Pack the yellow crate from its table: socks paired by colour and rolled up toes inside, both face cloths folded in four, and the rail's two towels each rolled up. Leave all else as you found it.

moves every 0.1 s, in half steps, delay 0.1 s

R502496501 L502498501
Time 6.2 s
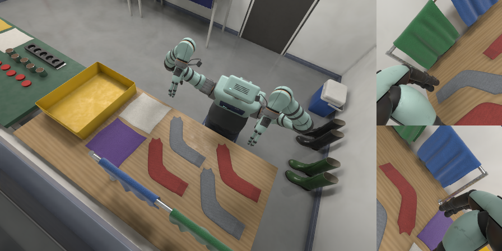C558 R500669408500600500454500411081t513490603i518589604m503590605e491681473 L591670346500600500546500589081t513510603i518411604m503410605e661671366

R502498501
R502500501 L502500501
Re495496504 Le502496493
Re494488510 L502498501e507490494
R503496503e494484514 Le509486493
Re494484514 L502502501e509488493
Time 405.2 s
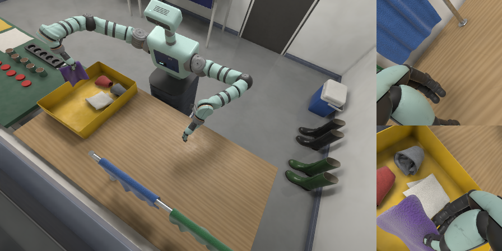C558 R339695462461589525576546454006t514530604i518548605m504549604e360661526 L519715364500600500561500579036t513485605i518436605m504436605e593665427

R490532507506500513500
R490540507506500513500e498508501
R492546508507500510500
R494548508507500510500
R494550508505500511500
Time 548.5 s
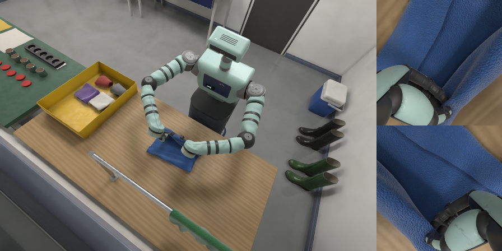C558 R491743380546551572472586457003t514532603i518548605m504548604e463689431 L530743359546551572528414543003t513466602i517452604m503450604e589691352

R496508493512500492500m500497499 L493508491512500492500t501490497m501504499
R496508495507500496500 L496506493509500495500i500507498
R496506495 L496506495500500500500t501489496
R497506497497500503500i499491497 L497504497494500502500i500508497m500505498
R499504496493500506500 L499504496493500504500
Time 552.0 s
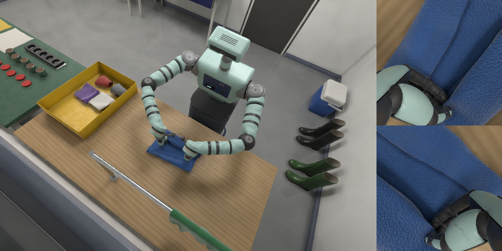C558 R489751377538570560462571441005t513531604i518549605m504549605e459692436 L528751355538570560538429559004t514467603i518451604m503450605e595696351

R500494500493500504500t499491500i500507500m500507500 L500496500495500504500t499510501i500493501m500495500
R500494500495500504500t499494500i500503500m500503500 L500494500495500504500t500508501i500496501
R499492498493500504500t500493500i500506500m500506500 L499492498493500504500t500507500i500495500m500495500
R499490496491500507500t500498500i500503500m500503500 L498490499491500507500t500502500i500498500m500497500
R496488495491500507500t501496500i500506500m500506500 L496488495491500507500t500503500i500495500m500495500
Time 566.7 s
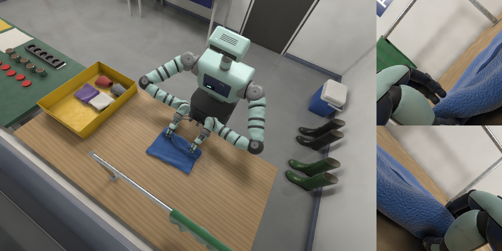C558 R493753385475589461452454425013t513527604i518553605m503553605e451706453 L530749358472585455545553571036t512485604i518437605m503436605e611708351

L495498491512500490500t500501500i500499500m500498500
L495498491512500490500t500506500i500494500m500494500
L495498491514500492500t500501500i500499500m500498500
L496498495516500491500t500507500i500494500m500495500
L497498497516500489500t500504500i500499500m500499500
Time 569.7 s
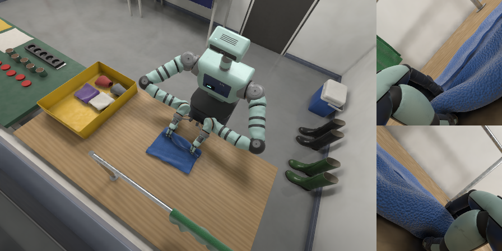C558 R493753385475589461452454425014t512526604i518553605m503553605e451706453 L531753359480593468550538578016t513475604i518448605m504445605e611703349

L501498502
hold
Rt500501500i500499500
R500496500501500498500t501500500i500500501 L501496502
R498494499505500496500t501500500i500499500 L501494502t501489497i500508498m500503499
R497490497507500496500 L500490500502500499500t501488496i500509497m500504499
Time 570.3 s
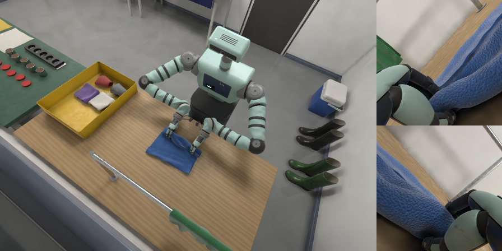C558 R493752384476589462452455425014t513526604i518553606m503553605e451706453 L531753359480593468550537578013t513473603i517449605m504447604e611703350

R499488496509500493500t500501500i500497499 L500486500
R496484495510500493500t500506499i500495499m500499500 L500484500503500497500t501487496i500510497m500504499
R496480493510500493500t501511497i500492498m500497499 L499480498503500497500
R495476491509500493500t501515495i499490497m500495498 L499476496503500497500m500504499
R495472491507500496500t501513496e496466493 L498472494505500496500i499510497m500505499e498472494
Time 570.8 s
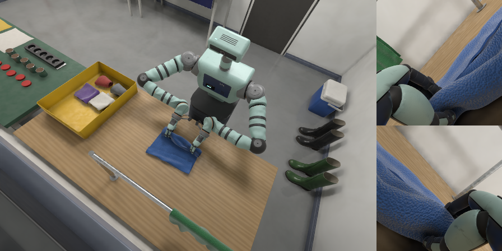C558 R492749382482594471449466421009t513528604i518549605m503551605e450699452 L530748358482594471551534579011t514473604i518450605m503448604e611700349

R495464489507500496500t501511497i499493498m500497499 L495466491505500496500t501486496e500464494
R494458485505500496500t501509497i500494498 L492458488505500496500
R493454483505500496500t501508498i500495499m500498500 L491452482507500496500i500510496
R493452481507500496500t501507498i500496499 L492452479507500496500t501486496i500510497
R492450479507500494500t501506498m500499500 L492450477505500496500t501487496i500509497
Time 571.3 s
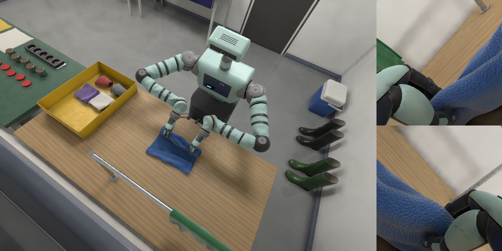C558 R490738378485596477448473419010t512527604i518549605m503550605e449689451 L528738354486596477552527581011t513473604i517450605m503449605e611690347

R492450477505500496500t501505499i500497499 L492450477505500496500t500488497
R490452478503500497500t501504499i500498499 L490452478t500489497i500508498
R490452478503500497500t501504499 L489454476504500499500t500490497i500507498m500503499
R489452476t501504499i500499500 L489454474t500491497
R490454472502500499500t501503499 L489452474501500498500t500492498i500506498e500470500
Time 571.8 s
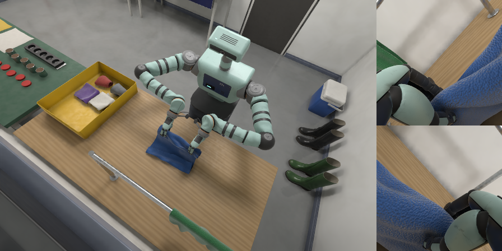C558 R487726371488597481448478418011t512526605i518549605m503550605e449681450 L525726347488597481552523582012t514474605i518450606m503449605e613681347

R490452472502500499500 L488452472501500498500t500493498i499505498e498470501
R488452472502500499500m501500500 L487452470502500499500m500502500
R487452468501500498500 L489452468502500499500
R486450466501500498500t500504499 L489450468504500499500i500505499
R486450466502500499500t500505499i500497499m500499500 L486450466
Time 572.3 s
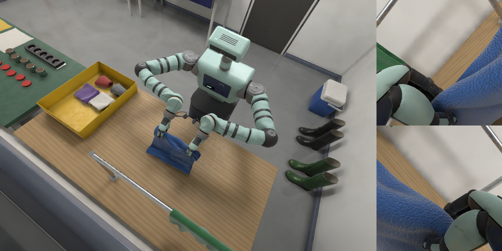C558 R484715363490598483447480417011t513526605i518550606m504551605e451676447 L522715339489598483553520583013t513475605i517450605m503449605e612675347

R486450466502500499500 L484450467501500498500t500493498
R484450465502500499500 L484448465501500498500i500504499
R483448463501500498500 L485448461502500499500t500494499
R485448461501500498500 L485448461502500499500i500503499m500501500
R485450461502500499500 L485450461502500499500t499494499
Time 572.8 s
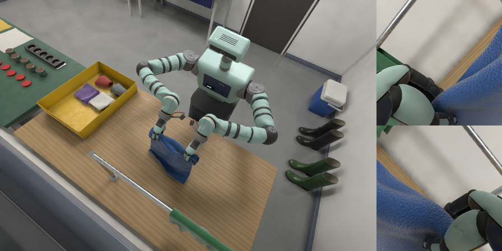C558 R479701352492599486447484417011t512526605i518549605m504551605e455671442 L517701328491599486553517583013t514476605i518451606m503450605e609670348

R485452463502500499500t500504500i499498500 L485454463502500499500t499494499
R486458466 L486458466t499495499
R489466474500500500500t500503499 L489464474500500500500
R493474483t501504499 L493474483
R496484493i500497499 L496486495i500502500
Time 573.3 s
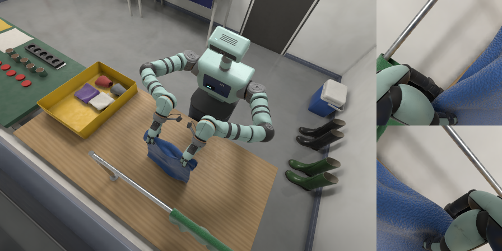C558 R476691342493599488447486416011t512526605i517549606m504551605e462666435 L514691318492599488553514583014t513476605i518450606m503449606e603666350

Lt499496499
R501496504
L502496501i500503499
hold
hold
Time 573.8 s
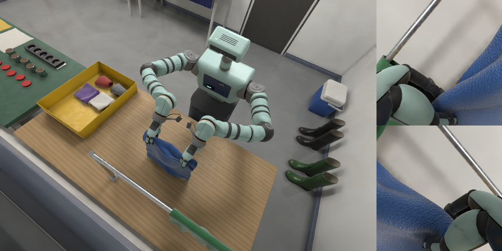C558 R475690342492599488447486417011t512526605i518549606m504551605e462666435 L513690318492599488553515583014t513477605i518450606m503450605e603666350

R507500510502500499500 L507500510501500498500
R512504520503500497500e499492502 L512502520505500496500
R516508527507500496500e496494507 L518508526507500496500
R522512533507500496500 L521514531507500494500
R523520537509500493500 L524520535509500493500
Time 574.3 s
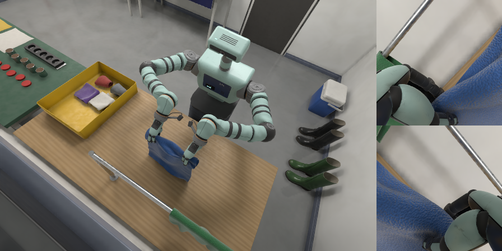C558 R478692346494599491447490416011t512526605i518549606m504550605e461665436 L516692322494599491553510584014t513477605i518450606m503450605e605666350

R525526539509500493500 L525524539510500493500
R527530542510500493500 L527530542510500493500
R530536546512500492500 L530536546510500493500
R533546549512500492500 L533544549512500492500
R533554551512500492500 L533554551514500490500
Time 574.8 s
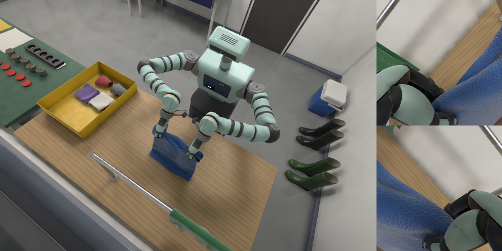C558 R486703359501600501446501416011t512526605i518549606m504550605e457666441 L524703335501600501554499584014t513477605i518451606m503450605e611667349

R534560553514500492500 L534562553514500490500
R534566555514500492500 L534564553514500492500
R534562553514500490500 L533562551514500492500
R533560549514500490500 L533558549514500490500
R531554545516500489500 L532554547516500489500
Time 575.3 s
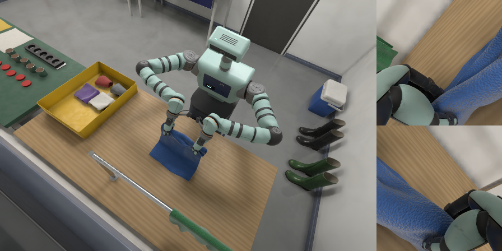C558 R495721374509599513447516417011t512526605i518549606m504550605e454672444 L533721349509599513553484583014t513477605i518451606m503450605e616672348

R530550546518500489500 L530550546518500489500
R530548546518500489500t500504499 L529550544518500489500
R529548544518500489500 L530548546518500489500
R528546542520500488500 L529546544519500486500
R527544542520500488500 L526544540519500486500
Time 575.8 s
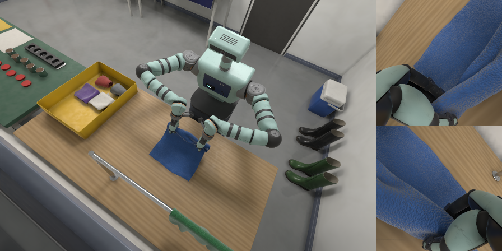C558 R504735386519594529449535421011t512526605i518549606m504550605e453677444 L542735362519594529550465579014t513477605i518451606m503450605e617677347

R522538535518500489500 L522536535520500488500
R519530530517500487500 L519532532520500488500
R514522521519500486500 L514524521518502489500
R508516514520500488500 L508516514520502488500
R505510509519500486500 L505508509521500486500
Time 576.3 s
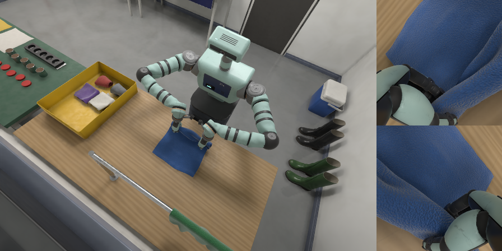C558 R508744394529584545454554429011t512526605i518549606m504550605e453682443 L546744369529584546546446571014t513477605i518451606m503450605e616681347

R504506505521500486500 L504506505521500486500
R501504504523500485500 L503504503521500486500
R501504502521500486500 L501504502521500486500
R501502502521500486500 L500502500521500486500
R500502500521500486500 L500502500521500486500
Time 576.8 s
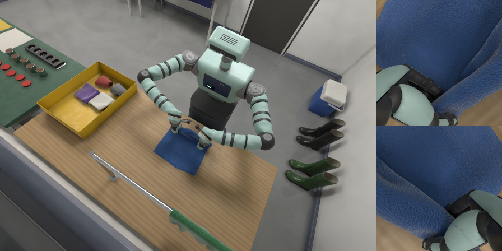C558 R509745395539569561463573442011t512526605i518549606m504550605e455685440 L547745370540568561537427557014t513477605i518451606m503450605e611683347

R499502496521500486500 L499502498521500486500
R497502497521500486500 L497502497521500486500
R495502495521500486500 L496500493521500486500
R493502491521500486500 L493500491521500486500
R493502490521500486500 L493502490521500486500
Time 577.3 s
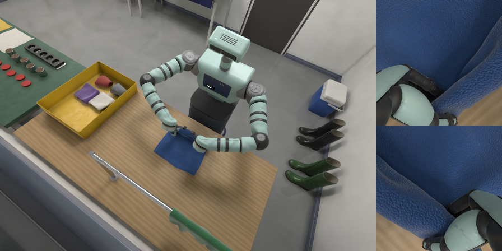C558 R508746393547548573474588459011t512526605i518549606m504550605e459688436 L546746369548548574526412541014t513477605i518451606m503450605e604686348

R492502488521500488500 L492502488521500488500
R492500488520500488500 L492502488520500488500
R493500490518500489500 L493500490518500489500
R493500491514500492500 L493498491514500490500
R494498493509498493500 L496500493509500493500
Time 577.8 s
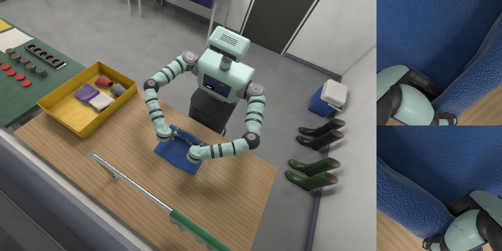C558 R506746390552529581484596476010t512526605i518549606m504550605e465690429 L544746365552528581515404524014t512476605i518451606m503450605e595689350

R498498499505500496500 L498498499505500496500
R501498502502500499500
L502496501
hold
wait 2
R501498504497500503500 L501500504497500503500
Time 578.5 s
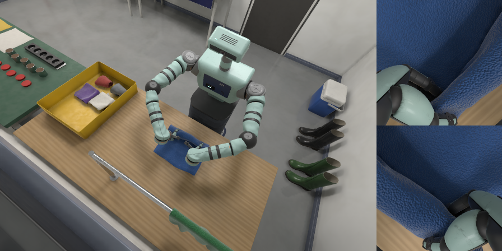C558 R505746389552526581486597478010t512526605i518549606m504550605e466691428 L543746365552526581514403521014t512476605i518451606m503450605e593689351

R503502503493500504500 L503504503491500505500
R503504503490500507500 L504506505490500507500
R504504505486500508500 L504506505488500508500
R502504506484500511500 L503504503484500511500
R501504504484500511500e489508513 L501504504482500511500
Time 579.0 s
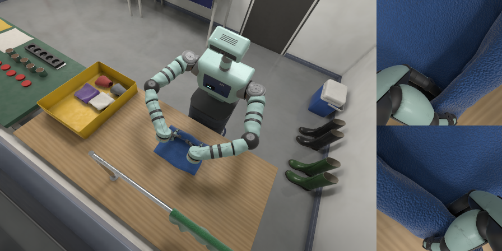C558 R506748389550537578480593469010t512527605i518549606m504550605e463690431 L544748365551536578519407530014t512476605i518451606m503450606e598689349

R501502502484500509500 L501502504484500511500
R501500504484500509500i500498500 L501500504484500511500
R501498504486500510500t500502500i500499500 L501498502486500510500i500501499m500501499
R500496500488500510500t501500500i500502500m500501500 L500496500488498508500t500498500i500498500m500499500
R499496498490500507500t500497500i500505499m500504500 L499496498490498507500t500500499i500496500m500497500
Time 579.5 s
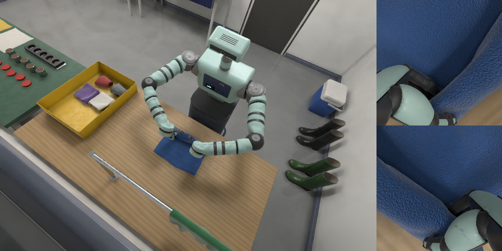C558 R506750389546552572472585456010t512527605i518549606m504550605e460690435 L543750365546552572528414543014t512475605i518450606m503449606e603688348

R497496497490500507500t500500499i500502499m500501500 L499496496490500507500t500499500
R496496495490500507500t500496499i500506499m500505500 L496496495490500507500t501502499i499495499m500495499
R496496493489500505500t500498500i500502500m500502500 L495496495490500507500t501501500i499497499m501497499
R494496493489500505500t500495500i500505500m500505500 L494496493490500507500t501505499i500495499m501494499
R494496493490500507500i500502500m500503500 L495496491490500507500t500503500i500498500m500498500
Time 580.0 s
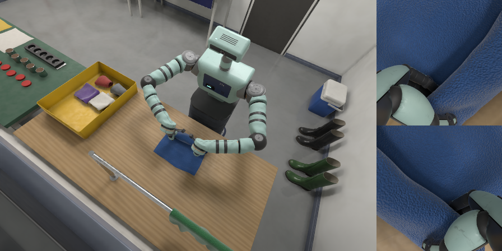C558 R504750387543561567468579449019t512524604i518555605m504555605e459689436 L542750363543561567533420551020t513476604i517444605m503444605e605687348

R494496493488500510500t500495500i500504500m500505500 L496496493488500508500t500504500i500497500m500497500
R494496493486500510500t500498500i500502500m500502500 L496496493486500508500t500504500i500497500m500497500
R496496493482500511500t500496500i500504500m500504500 L496494493482500511500i500497500
R496496495479500512500m500502500 L496494495479500514500t500503500m500498500
R496496495477500515500t500496500i500504500m500504500 L496496495477500515500t500503500i500497500m500497500e516506498
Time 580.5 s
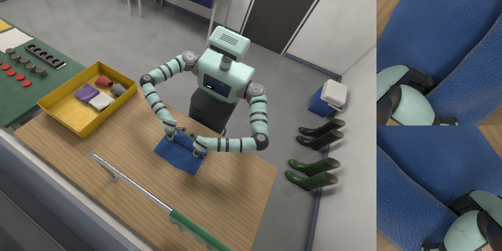C558 R502750385537572558461569439028t512519604i518560605m504560605e457688437 L540750360537572558539431561030t513482604i517439605m504439605e607686348

R496496495477500515500i500502500m500502500 L496498495477500515500t500503500i500497500
R496496493477500515500t501496500i500503500m500503500 L495498495477500515500t500503500i500497500m500497500
R496496493477500515500 L496496493477500515500t500503500i500497500m500497500
R496498495479500514500t500497500i500503500m500503500 L496496495479500514500t500503500
R497498497482500511500t500498500 L497498497483500513500t500503500i500498500m500498500
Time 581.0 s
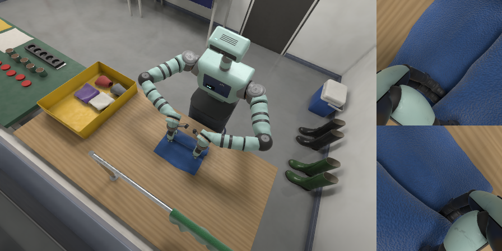C558 R501750382525589539453546425038t513514604i518564605m504565605e455687441 L539750357525589539547454575039t513486604i518435605m504435605e612686347

R497498497486500510500t500498500i500503500m500502500 L497498497486500510500i500498500m500498500
R498498499490500507500i500502500 L499498496490500507500
R500498500493500504500m500501500 L500498500493500504500
hold
R501496502
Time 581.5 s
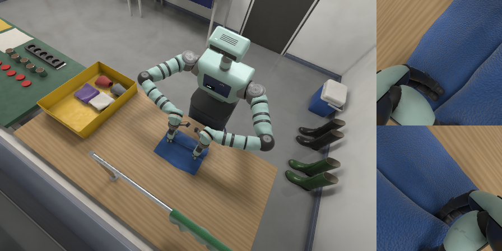C558 R500750380519594529450535421043t513512604i518567605m504567605e454687442 L538751356519594529550465579044t513488604i518433605m504432605e614686347

hold
Rt500498500i500501500m500502500 L501496502t500502500i500498500m500499500
R501490504499500502500 L501490504498500501500
R504482505495500504500t500497500i500502500m500502500 L504482505495500504500t500503500i500498500m500498500
R504474507491500505500t500497500i500503500m500503500 L506474507490500507500t500503500i500497500m500497500
R505468509488500508500m500502500 L507468509488500508500i500498500
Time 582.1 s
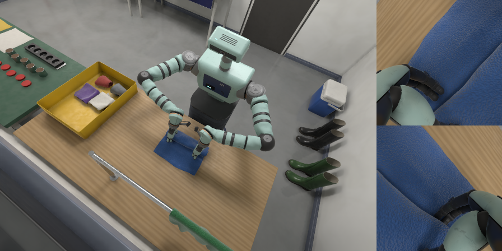C558 R500748381517595527449532420047t513510604i518569605m504569605e454685442 L538748356517595527551468580047t512491604i518431605m504431605e615684347

R507466509486500510500t500495500i500505500m500505500 L505466509488500508500t500504500i500496500m500495500
R505468509488500508500t500498500i500502500m500502500 L505466509488500508500t500502500i500498500m500498500
R504468507488500508500t500494500i500505500m500505500 L504468507488500508500t500506500i500495500m500495500
R506466507488500508500t500498500i500502500m500502500 L504468507488500508500t500502500i500498500m500499500
R507466509488502508500t500494500i500506500m500506500 L505466509488500508500t500506500i500494500m500494500
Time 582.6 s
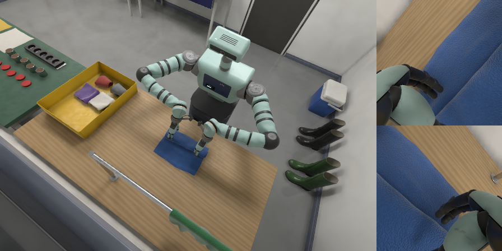C558 R501741382510598516447519417055t513505604i518573605m504573605e453681444 L539741358510598516553481583056t512495604i518427605m504427605e617681347

R505468509490502507500t500498500i500502500m500502500 L507468509490500507500t500502500i500498500m500498500
R504476507491500507500t500495500i500505500m500505500 L504474507491500507500t500505500i500495500m500495500
R504482505493500506500 L502482506493500504500
L501490504
hold
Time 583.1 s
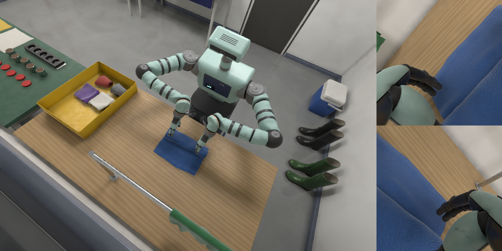C558 R502734383504600506446507416069t512499604i518580605m504580606e453676444 L539734359504600506554493584069t512501604i518420605m504420605e619677347

R501496502
hold
hold
R500498500 L500496500 B499500500
R497498497 L499496496 B497500500
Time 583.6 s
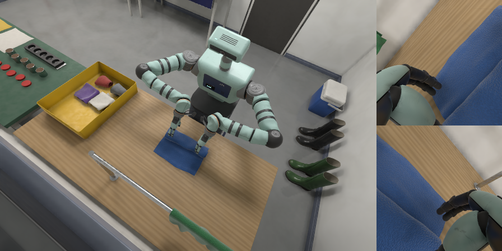C558 R501734383504600506446507416070t512498604i518581605m504581605e453676444 L539734359504600506554493584070t512502604i518420605m504420605e619677347

R496496493 L496496493 B495500500
R495496491 L493496491 B493500500
R492496488 L493498490 B491500500
R490496486 L490498486 B490500500
R489498482 L487496483 B488500500
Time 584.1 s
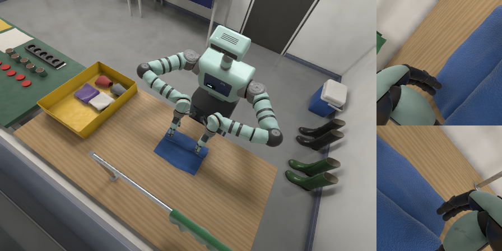C558 R501734383504600506446507416070t512498604i518581605m504581605e454676447 L540734359504600506553492584070t512502604i518420605m504420605e620677350

R486498481 L486496479 B486500500
R486496479 L488496479 B486500500
R485496477 L486496479 B485500500
R485498475 L485498475 B484500500
R485496477 L485498475 B484500500
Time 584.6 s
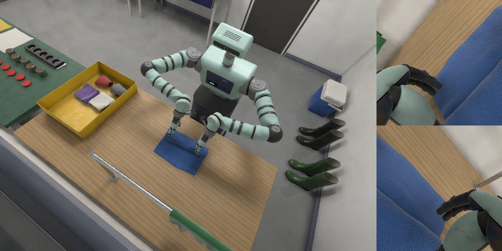C558 R501734383504600507446508416070t512498604i518581605m504581605e459678452 L539734359504600506553492584070t512502604i518420605m504420605e622678356

R485496477 L485496477 B485500500
R485498477 L484496480 B485500500
R486498479 L485498477 B486500500
R486496481 L488496479 B487500500
R487496483 L489496482 B487500500
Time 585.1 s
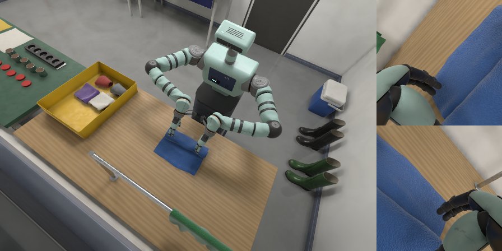C558 R502734383504600506446508416070t512498604i518581605m504581605e465680458 L540734359504600506553492584070t512502604i518420605m504420605e624680364

R489498484 L490496486 B489500500
R492498488 L490496488 B491500500
R493498490 L493498490 B493500500
R494498493 L495500491 B494500500
R497496497 L497498497
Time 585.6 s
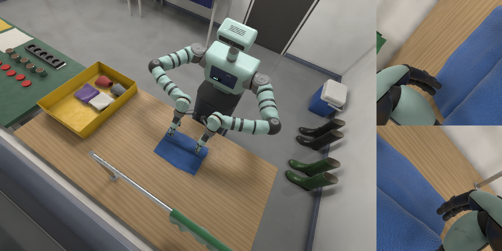C558 R502734384504600506446508416070t512498604i518581605m504581605e468681461 L540734359504600506553492584070t512502604i518420605m504420605e625681368

hold
hold
L500498500
hold
hold
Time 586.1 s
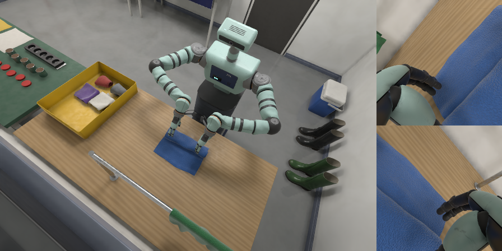C558 R502734383504600506446507416070t512498604i518581605m504581605e469681461 L540734359504600506553493584070t512502604i518420605m504420605e625681368

hold
hold
hold
R498502499 L501502502
R496506493498500501500t500501500 L500506500498500501500t500499500i500501500m500501500
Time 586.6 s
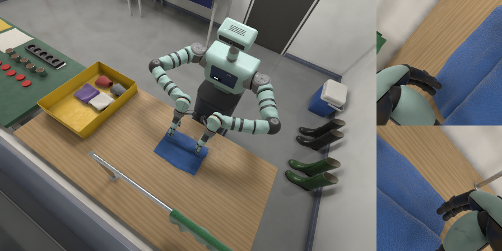C558 R501734383504600506446507416070t512498604i518581605m504581605e469681461 L540734359504600506553493584070t512502604i518420605m504420605e625681368

R495510489496500501500i500499500m500499500 L500510500
R492514488497500503500t500502500i500498500m500498500 L498514501497500503500t500498500
R492516488t500504501i500497501m500499500 L498516501i500501500
R495518491496498501500t500501500i500498500m500498500 L499516498497500503500t500498500i500501500
R494520493t500503500m500499500 L502518499497500503500t500499500i500501500m500501500
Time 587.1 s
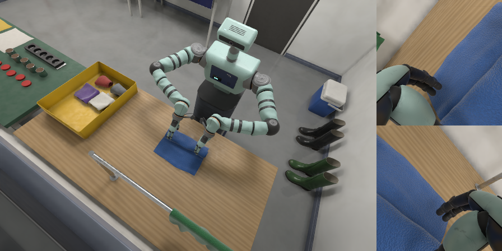C558 R499739379502600504446504416065t513501605i518578606m504579605e469685460 L539739358502600504554496584067t512500604i518421605m504421605e625684368

R497520497497500503500t500507500i500496500m500498500 L501520502t500499500i500501500
R500522500t500501500i499500500m500499500 L501522502i500502500m500502500
R501524502500500500500t500504500i500497500m500497500 L501524502t500499500m500502500
R501524502t500497500i500501500m500499500 L501524502
R501524502t500498500i500500499m500499500 L501524502502500499500t500499500i500501500
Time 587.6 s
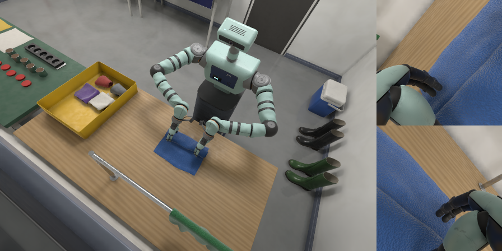C558 R499746379502600503446503416058t513505605i518575606m504576605e470689460 L539746358502600503554497584063t512499604i518423605m504423605e625689369

R501524504501500498500i500501500 L501524502t500499500i500501500m500501500
R501522504 L501522504t500498500i500501500
R501516502t500504500i500498501m500498500 L503516503t500499500m500501500
R502510501t500500499i500498500 L502512501t500497500i500503500m500503500
R502504501t500501500i500499500m500499500 L501506502499500498500t500496500m500501500
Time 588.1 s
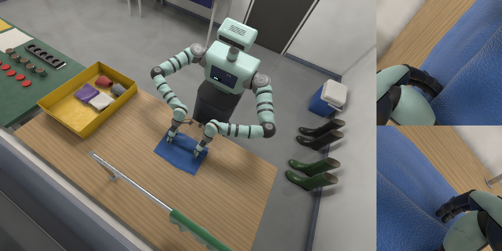C558 R499752379503600504446505416058t512505605i518575606m504575605e471693460 L539752358502600504554495584060t513497604i518424605m504424605e625692369

R501500502t500506500i500496500m500497500 Lt500491500i500506500m500503500
Rt500503500i500498500m500496500 L501496502500500500500t500497500i500503500m500504500
R501498502502500499500i500500499m500499500 Lt500495500i500504500m500503500
Rt501508500i500496500m500497500 Lt500498500
R501496502t500504500i500497500m500495500 L501496502502500499500t500496500i500504500m500505500
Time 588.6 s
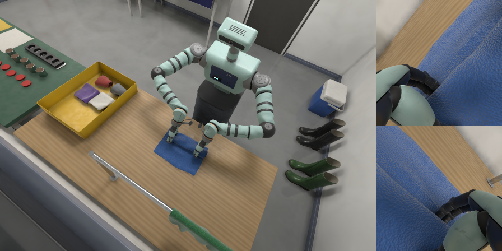C558 R499752379503600505446506416053t512507604i518573605m504572606e471693460 L539752358503600504554495584050t513491604i518430605m504428605e624692369

Rt500504500i500495500
Rt500502500i500498500m500499500 Lt500496500i500505500m500505500
Rt500509499i500494499m500498499 Lt500499500i500501500m499500500
Rt501516498i500490499m500495499 Lt501492500i500505500m500502500
Rt501517497i500489499m500494499 Lt501486498i500509499m500504499
